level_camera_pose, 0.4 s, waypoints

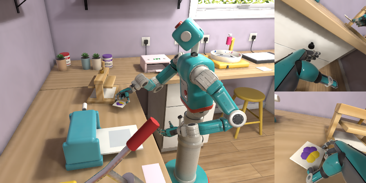R -87 524 903, -25 77 -58, -92 0 40, 35, tips 11 -1 74, 10 60 73, 4 29 42, -6 27 38, -14 27 35. L 146 633 834, -38 19 90, 83 -36 43, 63, tips 10 8 81, 14 -69 82, 3 -70 83, -8 -70 80, -19 -69 68. Camera 1360, 0 45 89, 100 0 0
R478631476475577442408500540035t500500500i500500500m500500500r500500500l500500500 L536658458462519590583464543063t500500500i500500500m500500500r500500500l500500500

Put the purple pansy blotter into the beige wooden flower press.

R478630491452576457433500574020t500516499i501485497
